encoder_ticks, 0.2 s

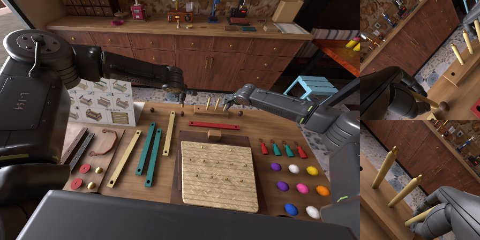R joints 79 44 -98 85 54 -46 50, 627 -208 57, 0 -1 -100, 99 14 0, 7, tips 12 29 104, 18 49 106, 4 47 105, -10 43 103, -23 45 92. L joints 106 25 -117 102 61 -55 82, 562 38 151, -1 0 -100, -99 16 0, 6, tips 13 -28 105, 17 -48 106, 3 -45 105, -10 -41 102, -23 -42 92. Torso joints 708. Base. Camera 128 7 569, 59 6 -80, 10 -99 0
2952,2546,929,3020,2665,1521,2622,7,12,29,104,18,49,106,4,47,105,-10,43,103,-23,45,92,3255,2331,714,3207,2743,1418,2978,6,13,-28,105,17,-48,106,3,-45,105,-10,-41,102,-23,-42,92,708,0,0,2048

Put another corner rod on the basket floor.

2952,2546,929,3020,2665,1520,2622,0,13,33,103,17,44,105,4,47,105,-10,43,102,-23,44,92,3255,2332,714,3209,2742,1418,2978,0,14,-32,104,17,-45,105,3,-44,105,-10,-41,102,-23,-42,92,708,0,0,2048
